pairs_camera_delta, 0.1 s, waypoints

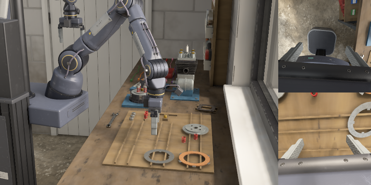R 62 126 1496, -1 95 32, -11 32 -94, 110. L -348 -266 2013, 0 95 31, 94 11 -31, 110. Base. Camera 668, 0 -95 -31

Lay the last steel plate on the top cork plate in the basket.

R: position x=+9 y=+70 z=-108 rotation rx=-0.3 ry=+1.8 rz=+0.4 | L: position x=+0 y=+0 z=+0 rotation rx=+0.0 ry=+0.0 rz=+0.0 | base forward=+0 left=+0 turn_left=+0.0
